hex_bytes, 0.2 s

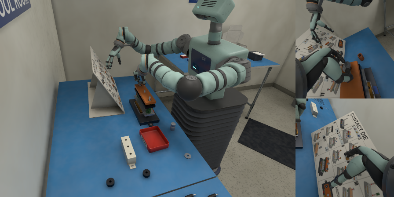R -176 430 1049, -1 100 0, -58 -1 -81, 81, tips 12 -11 103, 20 87 105, 6 90 105. L -9 475 913, 14 98 14, 70 0 -71, 12, tips 15 -22 90, 14 -56 92, 5 -38 52. Base. Camera 619, 4 53 85, 100 -7 0

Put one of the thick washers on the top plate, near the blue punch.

8008008008008008000008008008008008008008008008007F17F985B800800800FFF800800800800800800800800800800800800
